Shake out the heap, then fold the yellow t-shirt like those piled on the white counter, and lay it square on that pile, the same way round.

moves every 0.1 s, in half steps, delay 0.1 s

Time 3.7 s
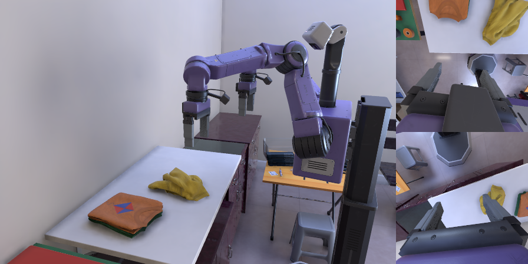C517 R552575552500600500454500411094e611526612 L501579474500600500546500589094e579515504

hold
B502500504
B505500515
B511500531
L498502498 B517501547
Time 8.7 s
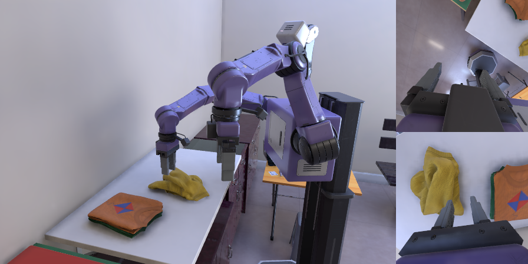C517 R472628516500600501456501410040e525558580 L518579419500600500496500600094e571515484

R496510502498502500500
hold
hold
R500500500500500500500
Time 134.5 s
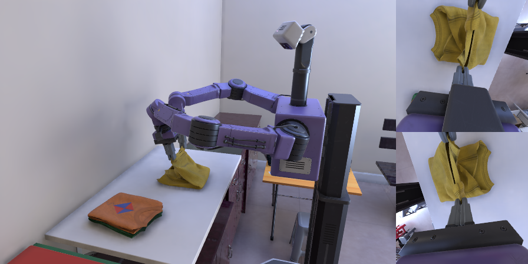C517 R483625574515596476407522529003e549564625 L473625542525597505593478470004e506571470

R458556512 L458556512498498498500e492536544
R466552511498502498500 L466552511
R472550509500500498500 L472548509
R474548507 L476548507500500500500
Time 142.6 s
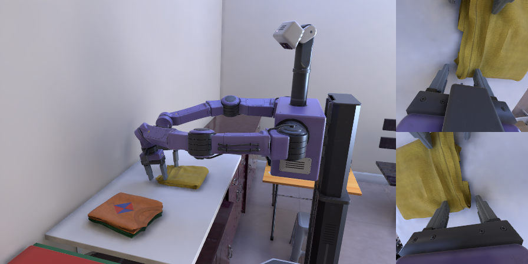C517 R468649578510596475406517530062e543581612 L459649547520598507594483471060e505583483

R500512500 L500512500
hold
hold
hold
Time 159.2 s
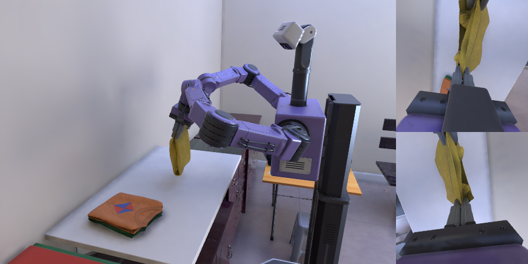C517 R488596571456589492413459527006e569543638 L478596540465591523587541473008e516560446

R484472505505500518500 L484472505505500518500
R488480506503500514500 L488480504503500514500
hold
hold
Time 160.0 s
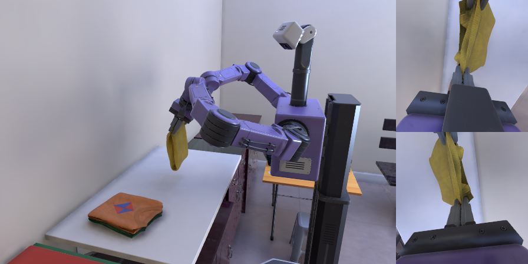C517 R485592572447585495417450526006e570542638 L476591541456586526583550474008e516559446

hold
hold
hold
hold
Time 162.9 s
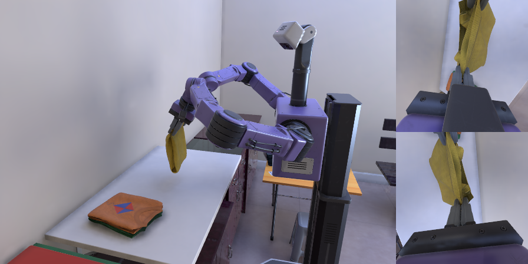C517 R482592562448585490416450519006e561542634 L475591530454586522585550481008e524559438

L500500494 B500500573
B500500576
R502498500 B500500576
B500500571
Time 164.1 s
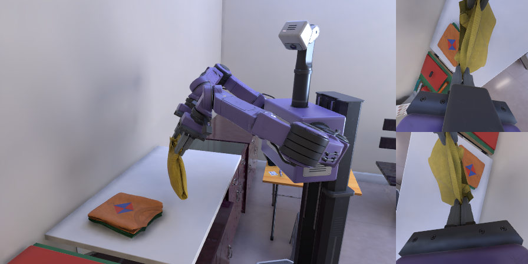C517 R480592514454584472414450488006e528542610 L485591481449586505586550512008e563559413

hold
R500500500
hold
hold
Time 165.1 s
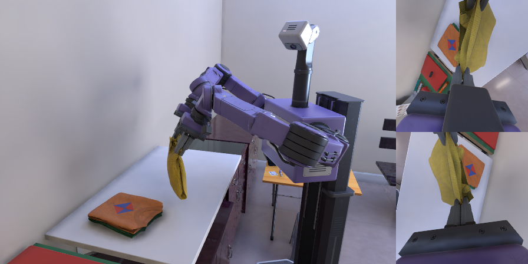C517 R480592514454585472414450488006e528542610 L485591482449586505586550512008e562559413

R472496495500508508500 L462498493500508508500
R466496493500510508500 L454496492500510510500
R460494491500512510500 L448496490500512510500
R458496491500514512500 L442496490500514512500
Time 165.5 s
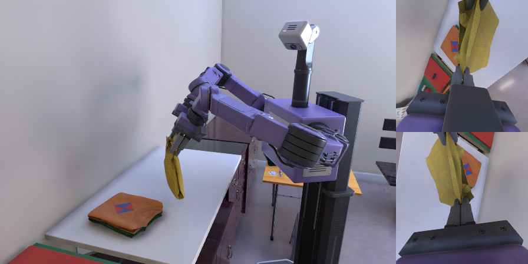C517 R476591513450583474416447491006e528541607 L479591481446584507584553508008e561561413

R450494490500516514500 L436496488500516514500e484526503
R448496490500516514500 L430496488500516514500
R442494488500516514500 L424496487500516514500
R442496488500516514500 L420498487500516514500
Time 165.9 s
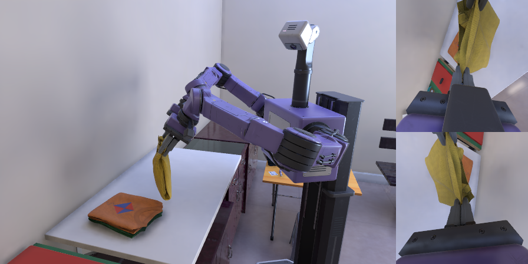C517 R468590511443579479419441499006e527541602 L469590479442580511581559501008e558564414

R438496486499518516500 L418498487501516516500
R438498486501518516500 L416498487501518518500e478526513
R437498484501518518500 L414498485501518518500e475532515
R435500484501518518500 L412500487501520518500
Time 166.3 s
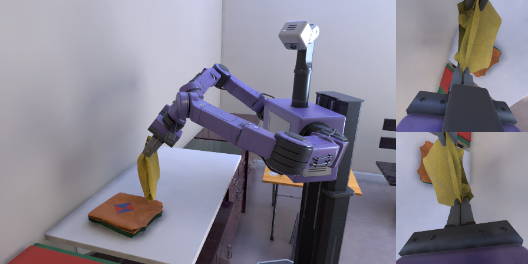C517 R458590509435574485424435506006e525541594 L456590477437575517576565494008e554568417

R435500484501520518500 L412500487503520518500
R434502486501520516500 L412502489503520518500
R436502486503518516500 L414502487503518516500
R439502484503518516500 L416502487503518516500
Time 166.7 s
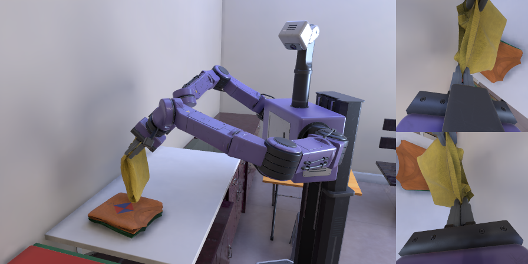C517 R448590507427568493431428513006e524543584 L442590475433569526569572487007e549572421

R439504484503516516500 L418504489503516514500e462526543
R441504484503516514500 L420506489503516514500e462528547
R446506486503516514500 L428506491503516514500e462528549
R452504488503516514500 L436504494503516514500
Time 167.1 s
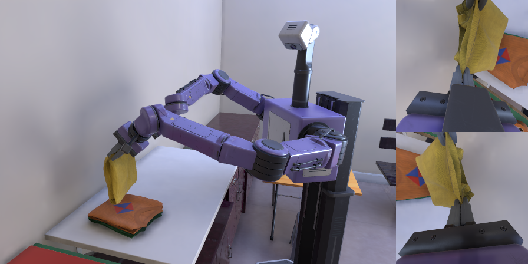C517 R438591504422563501439423517006e523548574 L429591473431564533562576482007e543576428

R462504491502514512500 L448504494504512512500
R470502493502510510500 L458502497504508510500
R476502493502506506500 L466502497502506508500
R478502495502504504500 L470502497502504506500
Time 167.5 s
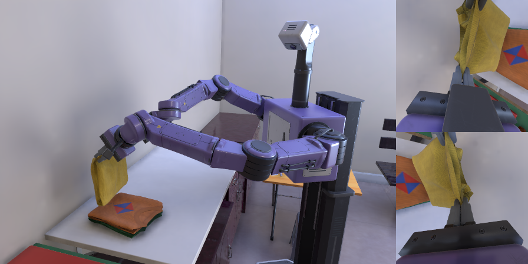C517 R432592503419558508445419521006e524552567 L420592472429559539556580480007e539578435

R480502495502504504500 L474500497502504504500
R484502495502504504500 L478502497502504504500
R488500496502506504500 L484500499502504504500
R492500498502506504500 L490500500502504504500
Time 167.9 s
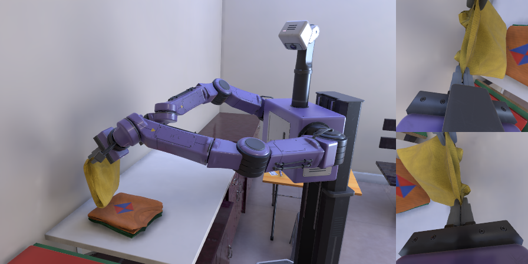C517 R428592502418556510447418521006e524555563 L416592472429557541553582479007e537578440

R496500498500504504500
L498498500500502502500
L500498500
hold
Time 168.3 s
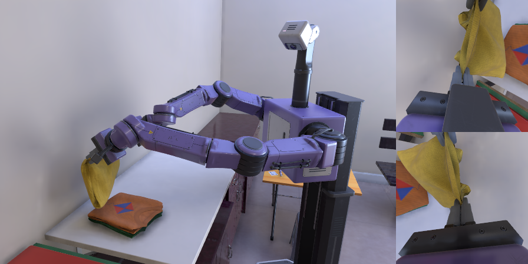C517 R428593501417555512449417522006e524556561 L415593472429556543552583479007e536578442

hold
hold
hold
hold
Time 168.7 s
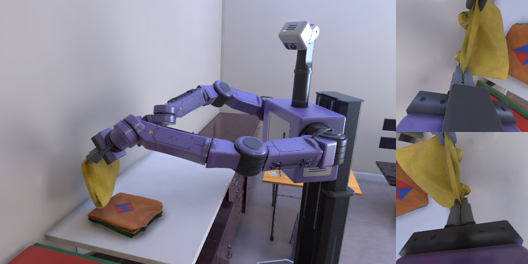C517 R428592501417555512449417522006e524556561 L415592472429556543552583478007e536578441

hold
hold
hold
hold
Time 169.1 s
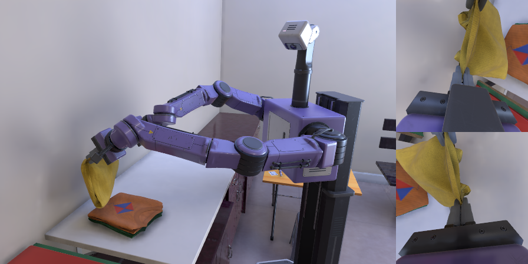C517 R428592501417555512449417522006e524556561 L415592472429556543552583478007e536578441

hold
hold
hold
hold
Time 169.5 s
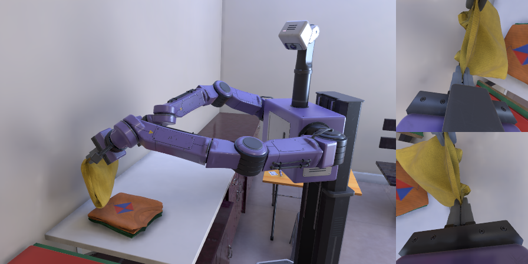C517 R428592501417555512449417522006e524556561 L415592472429556543552583478007e536578441

hold
hold
hold
hold
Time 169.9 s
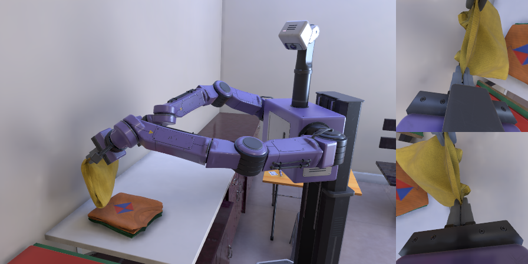C517 R428592501417555512449417522006e524556561 L415592472429556543552583478007e536578441

hold
hold
hold
hold
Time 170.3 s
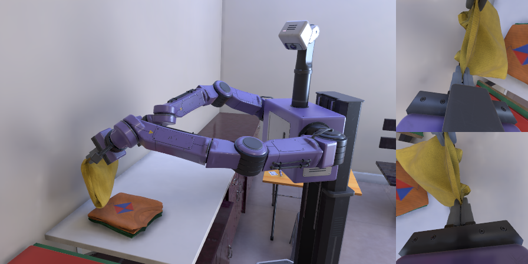C517 R428592501417555512449417522006e524556561 L415592472429556543552583478007e536578441

hold
hold
hold
hold
hold
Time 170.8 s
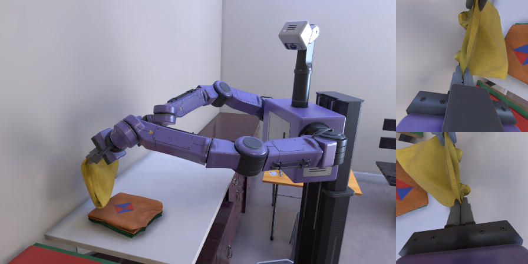C517 R428592501417555512449417522006e524556561 L415592472429556543552583478007e536578441

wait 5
R500502502 L492502506502500504500
R500506502 L486506509504500508500
R500510502 L480510513506500510500
R498512502 L477512515506500512500
R498512500 L475512515504500512500
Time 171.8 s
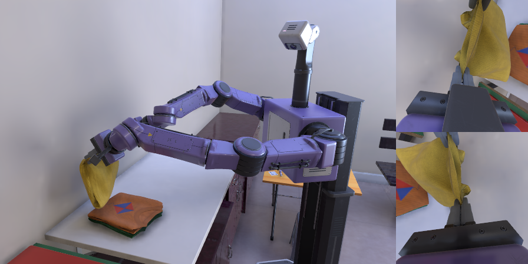C517 R428594502417555512449417522006e524556562 L412594473427551544548585480007e536579444

R500510500 L475510515504500512500
R500510500 L475508517504500512500
R500510502 L477510515506500512500
R500510502 L477510515506500512500
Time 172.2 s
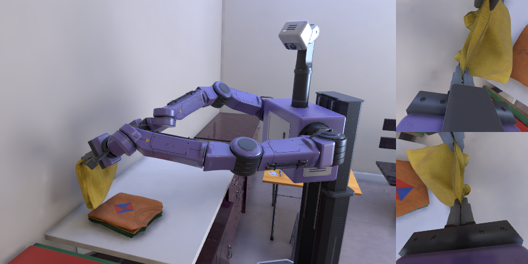C517 R427595502417554512449417522006e524557561 L409595476423546545542589482007e534581448

R500510500 L478512513506500512500
R500508500 L484508509
hold
hold
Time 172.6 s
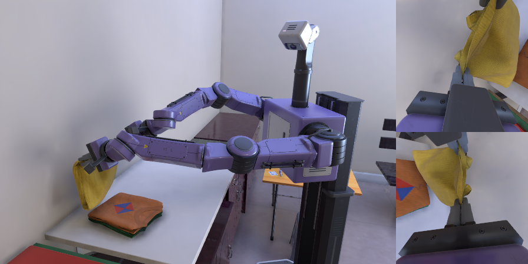C517 R427597502417555512449417522006e523558561 L406597478421541547538591484007e533582454

hold
hold
hold
hold
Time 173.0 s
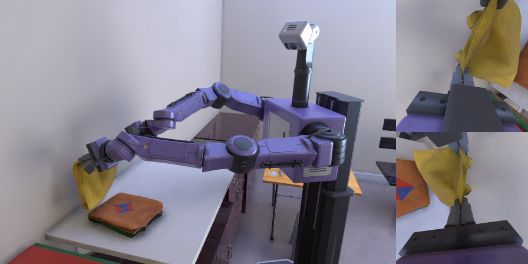C517 R427597502417555512449417522006e523558562 L406597478421540547538591484007e533582454

hold
hold
hold
hold
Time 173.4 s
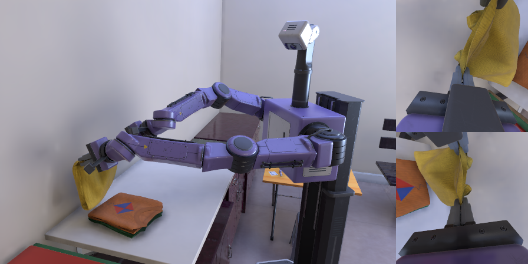C517 R427597502417555512449417522006e523558562 L406597478421540546538591484007e533582454

hold
hold
hold
hold
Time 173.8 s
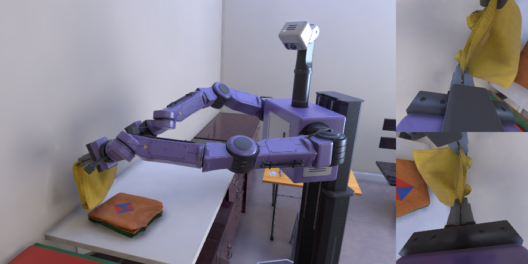C517 R427597502417555512449417522006e523558562 L406597478421540546538591484007e533582454

hold
hold
hold
hold
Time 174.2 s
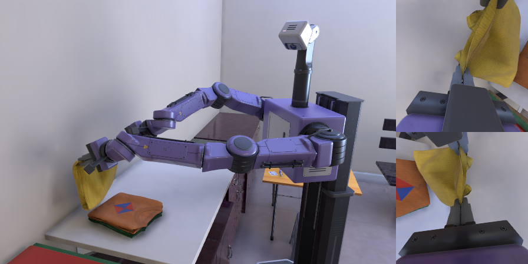C517 R427597502417555512449417522006e523558562 L406597478421540546538591484007e533582454

hold
R504502504 L502500504
R508504508 L506504508
R512506510502500502500 L512506510
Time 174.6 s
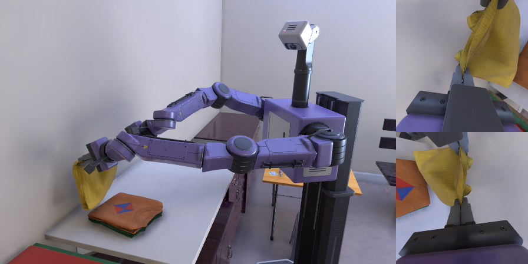C517 R428597502417555512449417522006e523557562 L406597478421540546538591484007e533582453

R514508510 L514510510
R516510505 L516512507
R516512503500500502500 L516512503
R514514500500500502500 L516514499
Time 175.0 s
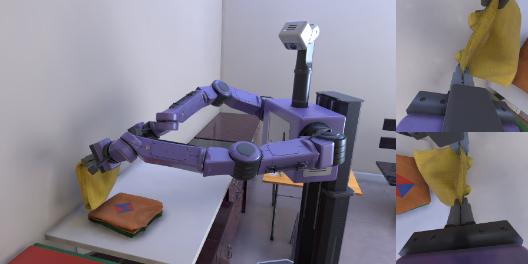C517 R430599503417554513449416521006e523555564 L408599479421540546538591484007e535585446

R514516498500500504500 L518516493500500498500
R516518495502500504500 L520518489
R518518493 L524518487498500498500e515518461
R520518489 L527516485498500498500
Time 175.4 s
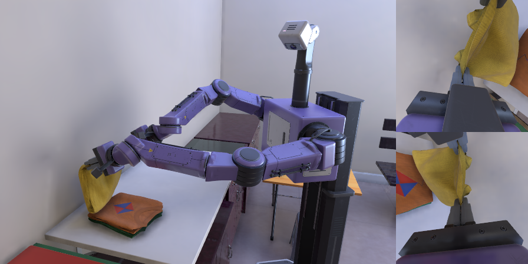C517 R432602503416552513451415521006e523555565 L411602478422541546538591484007e537587440

R522516489502500502500 L529516483
R522514487 L533516481
R524514487 L535516481500500498500
R525514485500500502500 L535514479
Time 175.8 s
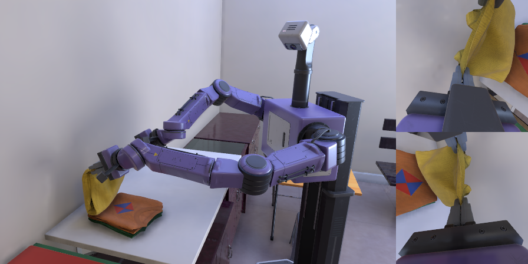C517 R435604501415551513452415520006e524555563 L416604475422542546539591484007e541589433

R527516485 L537516477500500496500
R527516485500500504500 L537518477
R527518485 L537518477
R529520485 L537520479498502498500
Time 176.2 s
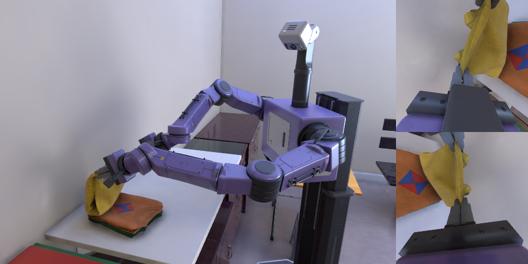C517 R440607498414550513453414520006e524555562 L421607471422543546541590484007e545590426

R529522485 L537522479
R531524483502500502500 L539522479
R529524483 L539524479e533514465
R529524483 L539526479500500498500e533514467
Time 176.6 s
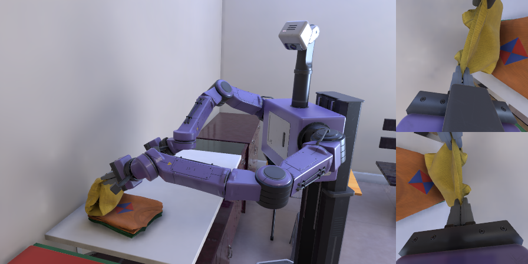C517 R444611496414549513454414520006e525555560 L427610468423544546541590483007e551591420

R527526485 L537528479e531516471
R527530485 L535528481
R524530487500500502500 L533530481500500498500
R524532487 L533530481498498498500
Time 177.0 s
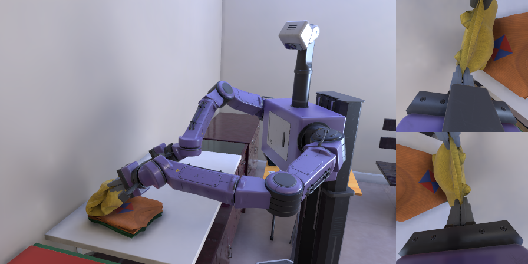C517 R448615493414549513454413520006e526556557 L433615465423545546542589483007e556594415

R524532487502498502500 L533534483
R524534487 L533534483
R522534489502498502500 L531534483
R520534489 L529534485500498498500
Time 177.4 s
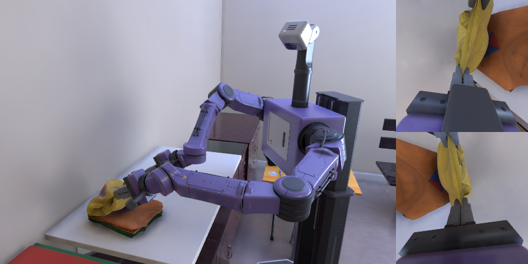C517 R452620491413548513455413518006e526558555 L438620462423546544543589482007e560594411

R518534489500498502500e496522494 L526534487
R516532491e494524494 L522532487
R516532491e492528498 L520530489
R514528493500500502500e494526496 L518530491
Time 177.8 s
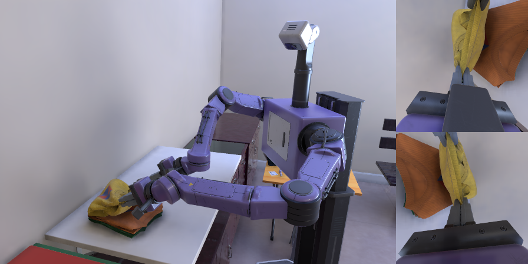C517 R455625489413547513455413518006e526562554 L442625459423546544543588483007e564595409

R514528493e494528494 L518528491
R512528492e498522496 L518526493
R512528494500498502500e496522496 L516526491
R510526494e494526496 L516526493
